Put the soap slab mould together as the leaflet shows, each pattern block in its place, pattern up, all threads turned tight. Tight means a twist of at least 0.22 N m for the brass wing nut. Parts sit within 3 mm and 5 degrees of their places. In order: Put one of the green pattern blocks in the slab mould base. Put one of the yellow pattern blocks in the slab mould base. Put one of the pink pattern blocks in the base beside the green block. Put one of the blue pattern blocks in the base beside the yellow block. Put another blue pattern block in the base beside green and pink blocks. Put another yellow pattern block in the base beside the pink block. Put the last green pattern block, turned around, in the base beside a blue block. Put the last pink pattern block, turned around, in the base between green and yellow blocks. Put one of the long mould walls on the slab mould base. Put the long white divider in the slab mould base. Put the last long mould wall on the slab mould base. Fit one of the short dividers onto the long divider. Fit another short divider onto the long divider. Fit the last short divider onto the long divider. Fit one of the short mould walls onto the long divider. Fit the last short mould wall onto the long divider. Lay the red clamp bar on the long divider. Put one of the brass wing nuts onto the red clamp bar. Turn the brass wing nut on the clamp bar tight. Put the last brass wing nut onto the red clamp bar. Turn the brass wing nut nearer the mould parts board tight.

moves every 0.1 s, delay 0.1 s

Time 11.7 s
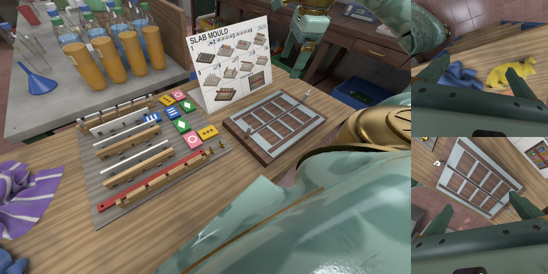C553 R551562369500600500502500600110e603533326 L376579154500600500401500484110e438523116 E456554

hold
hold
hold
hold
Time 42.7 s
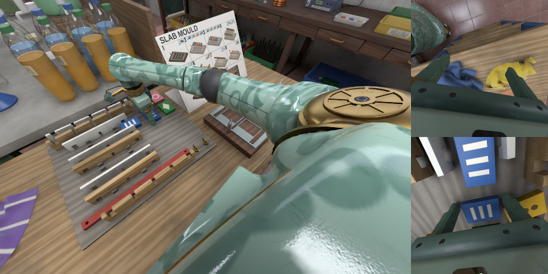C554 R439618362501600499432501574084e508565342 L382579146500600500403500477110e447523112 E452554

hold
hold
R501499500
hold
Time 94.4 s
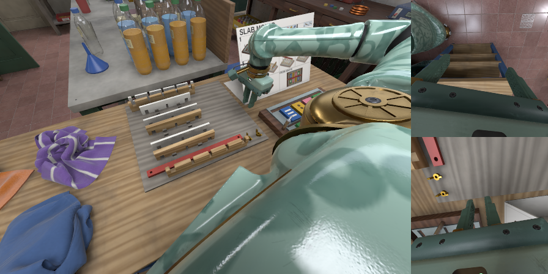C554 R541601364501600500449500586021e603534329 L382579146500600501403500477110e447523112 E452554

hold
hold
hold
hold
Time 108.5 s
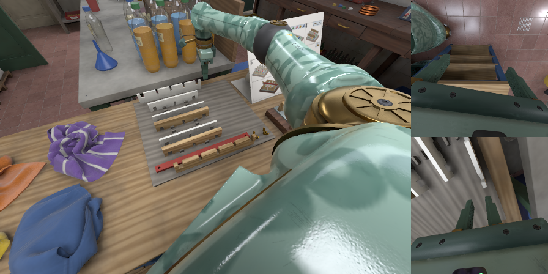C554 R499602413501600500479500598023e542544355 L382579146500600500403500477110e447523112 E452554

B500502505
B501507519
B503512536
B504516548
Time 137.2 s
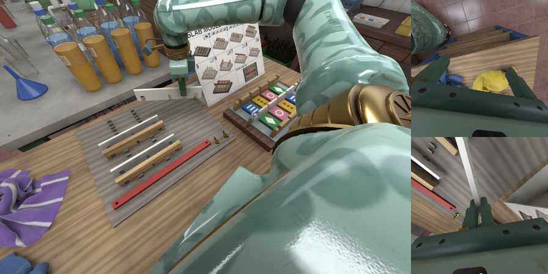C554 R488586360500600501497499600007e564526352 L382578146500600500403500477110e447523112 E452554

R567500497500521499500
R566499496500521499500
R566499496499521499500
R567500497499521499500
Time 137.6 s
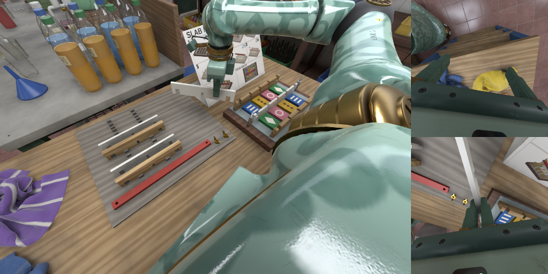C554 R516586358499600500528500596007e590537339 L382578146500600500403500477110e447523112 E452554

R567500497500521499500
R567500497500521499500e539533452
R566501496500520499500e533524451
R562505496500519498500
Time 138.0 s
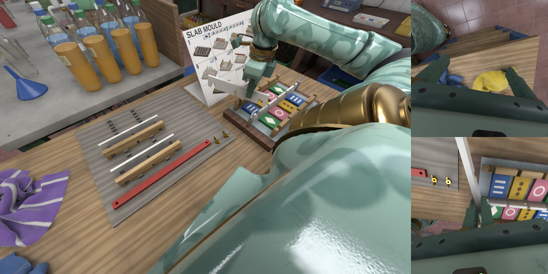C554 R544586357498600500556501583007e607551319 L382579146500600500403500477110e447523112 E452554

R557510496500517498500
R544513497500513499500
R530515498500509499500
R517513499500506499500e502513486
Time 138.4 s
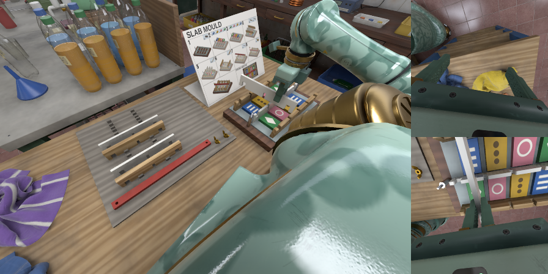C554 R565591355499600500572501569007e614555304 L382578146500600500403500477110e447523112 E452554

R508509500
R503505500
R502503500
hold
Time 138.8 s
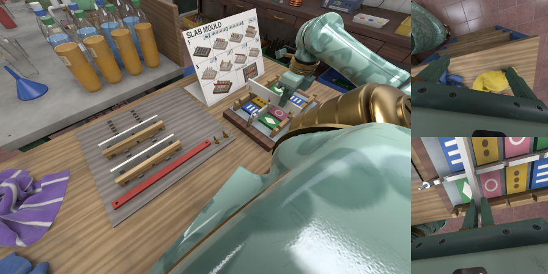C554 R568595355500600500575500566007e613559302 L382579146500600500403500477110e447523112 E452554

hold
hold
R500506500500501499500
R500513499
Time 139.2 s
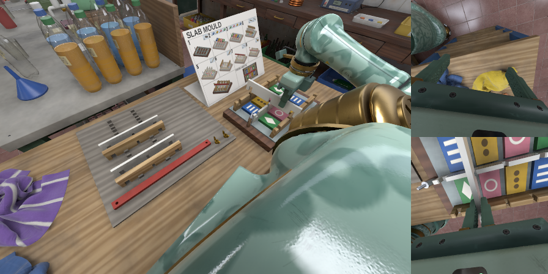C554 R568596355501600500575500566007e613559302 L382579146500600500403500477110e447523112 E452554

R500516499
R500516500500500500500e496514497
R500516500
R501516500
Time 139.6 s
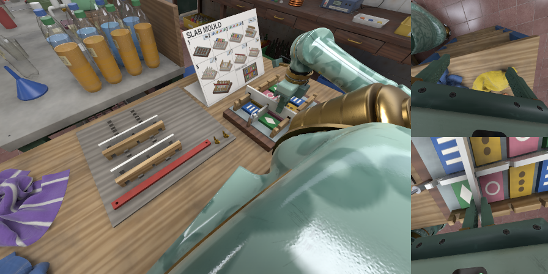C554 R568603355501600499575500566007e612564301 L382579146500600500403500477110e447523112 E452554

R501515500
R500514499
R500508499e497508498
Re498505499
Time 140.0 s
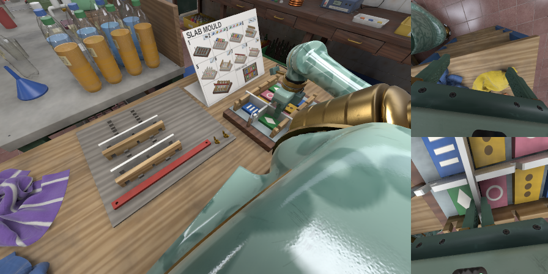C554 R568609355500600500575499566007e611569299 L382579146500600500403500477110e447523112 E452554

R500501500
hold
R500501500499500499510
hold
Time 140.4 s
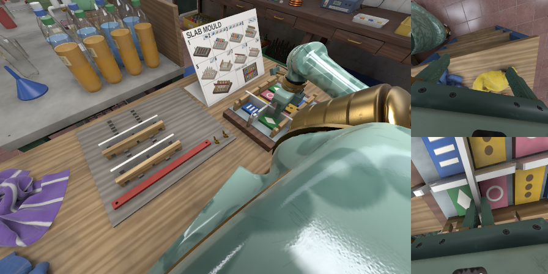C554 R568609355500600500575500566018e611569299 L382579146500600500403500477110e447523112 E452554

hold
hold
hold
hold
R500489500
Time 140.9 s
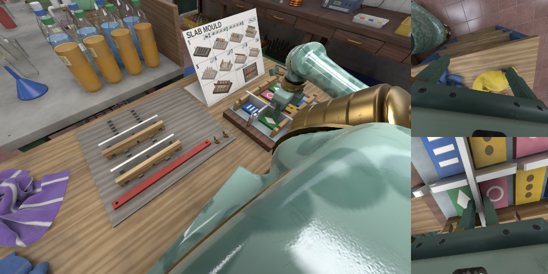C554 R568609355501600499575500566017e611569299 L382579146500600500403500477110e447523112 E452554

R499477500
R493471499500498500500e504480511
R485471500500495500504
R468474500500489501500
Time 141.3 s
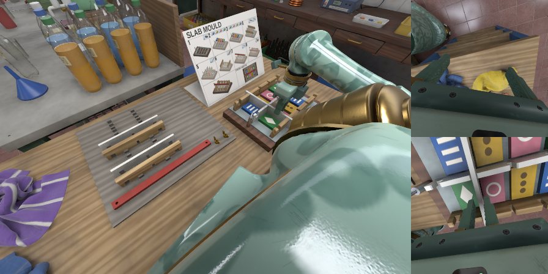C554 R566599355501600500574499567017e612560304 L382579146500600500403500477110e447523112 E452554

R452479499499484501500e489479538
R441487498499480500500e479480548
R437494498500478500500e473479550
R435498497500478501500
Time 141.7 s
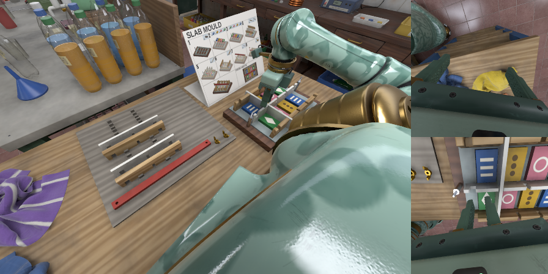C554 R545592354502600499555499584021e605551323 L382579146500600500403500477110e447523112 E452554

R435499496500478502500
R435500496500478501500
R435500496500478501500
R434500495500477502500
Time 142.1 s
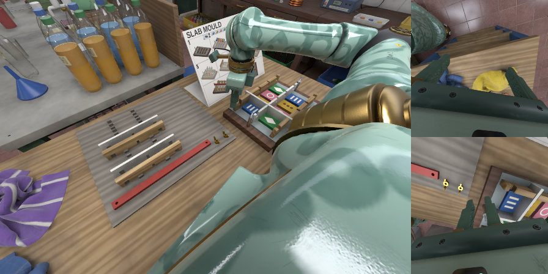C554 R518591352502600500525500597021e585534343 L382578146500600500403500477110e447523112 E452554

R434500495500477502500
R434500496500477502500
R434500497500478502500
R435500497500478502500
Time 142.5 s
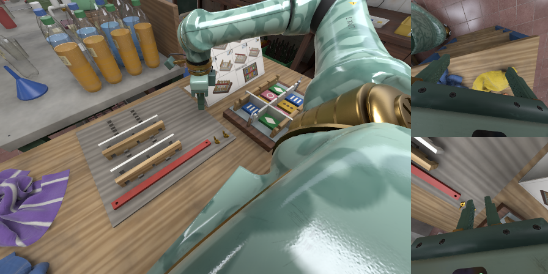C554 R490591350502600500491500600021e556524353 L382579146500600500403500477110e447523112 E452554

R435500496500477501500
R435502496500477501500
R436504497500478502500
R441510497500480502500
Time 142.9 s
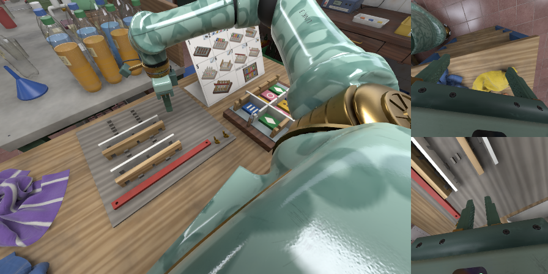C554 R462592348502600500459501591021e529524353 L382579146500600500403500477110e447523112 E452554

R449517498500483501500
R463521499500487501500
R477520500501492502500
R489516501501496502500
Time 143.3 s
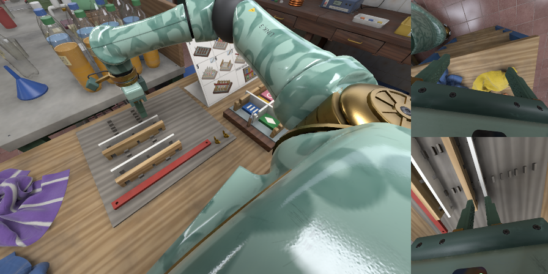C554 R443599347501600499439502579021e512531349 L382579146500600500403500477110e447523112 E452554

R496510502501498501500
R499505502
R500503501
hold
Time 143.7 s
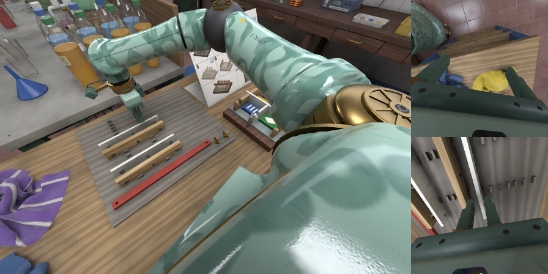C554 R440603347500600500437501578021e511534349 L382579146500600500403500477110e447523112 E452554

hold
hold
R501511500
R502523500
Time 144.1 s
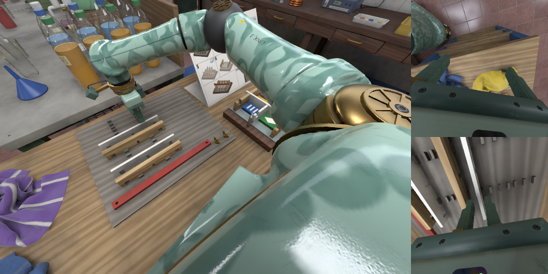C554 R441605347500600500437500578021e511535349 L382579146500600500403500477110e447523112 E452554

R502526501500499500500
R501522501
R500513500
R500504499
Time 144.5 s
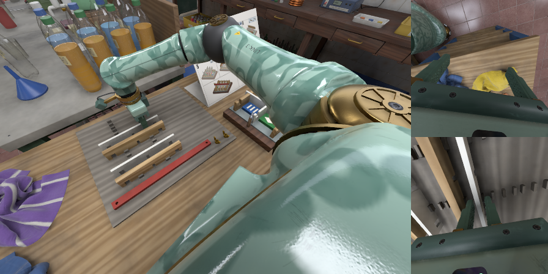C554 R441615348500600500437501577021e510540348 L382579146500600500403500477110e447523112 E452554

hold
R501499500500500500478
hold
hold
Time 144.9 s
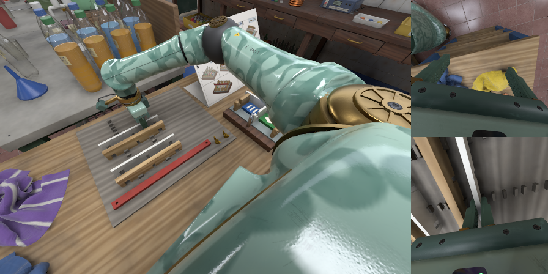C554 R441615348500600500437500577007e510540348 L382579146500600500403500477110e447523112 E452554

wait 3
R501488500
R502475500500501500500e505482502
R508462501500503501500e510473504
R516453502500505500500e520470506
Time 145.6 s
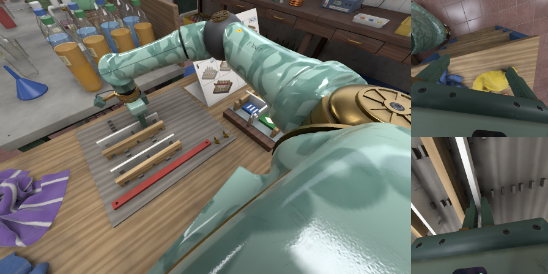C554 R442608347500600500437500578007e513533349 L382579146500600500403500477110e447523112 E452554

R528451504500509500500
R538456505500512500500
R546469506499514499500
R552482506499516499500
